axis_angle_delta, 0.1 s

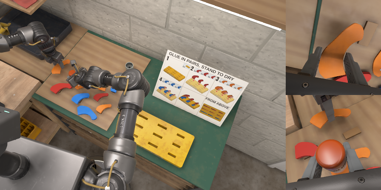R 557 190 113, 34 69 -64, 90 -44 0, 39. L 617 322 75, 0 0 -100, -16 -99 0, 44. Base. Camera 75 -356 1116, 43 12 -90, 29 -96 1

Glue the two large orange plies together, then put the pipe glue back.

right position: 2.6 0.9 0.4; gripper: 2.9
left position: 0.0 0.0 0.0; gripper: 3.8
